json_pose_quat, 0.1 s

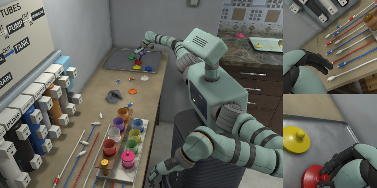R 248 -769 890, 0 0 -100, 100 0 0, 7, tips 13 27 105, 20 47 105, 5 46 105. L 438 398 1063, 0 0 -100, -100 4 0, 64, tips 13 -1 105, 20 -77 105, 5 -78 105. Base. Camera 616 799 1727, -20 -78 -59, -97 24 0
{"right": {"position": [0.248, -0.769, 0.890], "rotation": [0.001, -0.707, -0.708, 0.001], "gripper": 0.007, "thumb": [0.013, 0.027, 0.105], "index": [0.020, 0.047, 0.105], "middle": [0.005, 0.046, 0.105]}, "left": {"position": [0.438, 0.398, 1.063], "rotation": [0.000, 0.692, -0.722, 0.001], "gripper": 0.064, "thumb": [0.013, -0.001, 0.105], "index": [0.020, -0.077, 0.105], "middle": [0.005, -0.078, 0.105]}, "base": [0.000, 0.000, 0.000]}

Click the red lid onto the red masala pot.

{"right": {"position": [0.248, -0.770, 0.890], "rotation": [0.002, -0.706, -0.708, 0.001], "gripper": 0.000, "thumb": [0.014, 0.044, 0.099], "index": [0.018, 0.038, 0.102], "middle": [0.004, 0.039, 0.102]}, "left": {"rotation": [0.001, 0.692, -0.722, 0.002]}, "base": [0.000, 0.000, 0.001]}
